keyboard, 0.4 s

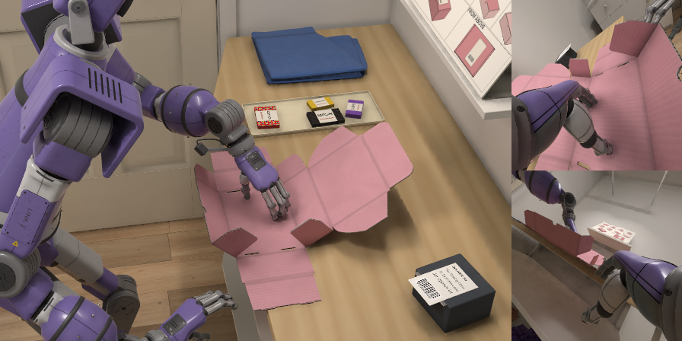R -82 1316 1197, 63 60 49, 46 -80 39, 76, tips 15 1 124, 21 92 126, 4 92 125, -13 93 122. L 16 1257 1489, 11 99 9, -68 1 73, 83, tips 15 2 124, 21 -96 125, 4 -96 125, -12 -97 122. Base. Camera 2023, 0 61 79, 100 0 0

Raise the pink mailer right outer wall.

R> d31 f25 w4 i2 e4 l1 x1 L> x15
